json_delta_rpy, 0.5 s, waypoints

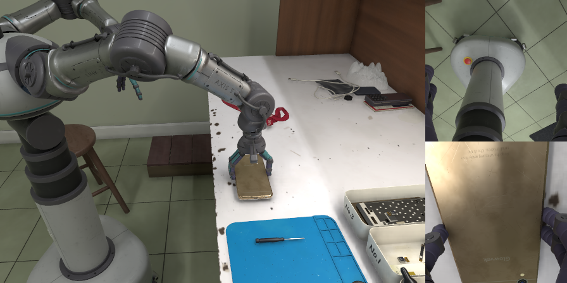R 240 -509 767, -1 0 -100, -71 70 1, 66, tips 0 -41 96, 8 36 97, -8 36 97. L 275 -25 802, 0 0 -100, 0 -100 0, 83, tips 0 50 96, 8 -49 97, -8 -49 97. Camera -197 -819 1208, 60 58 -56, 68 -73 -3

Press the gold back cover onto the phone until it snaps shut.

{"right": {"position": {"x": 6.1, "y": -6.2, "z": 2.0}, "grip": 0.61, "thumb": {"thumb_x": 0.0, "thumb_y": 20.6, "thumb_z": 0.1}, "index": {"index_x": 0.0, "index_y": -16.6, "index_z": -0.1}, "middle": {"middle_x": 0.0, "middle_y": -15.7, "middle_z": -0.1}}, "left": {"position": {"x": 0.0, "y": 0.1, "z": -0.1}}}
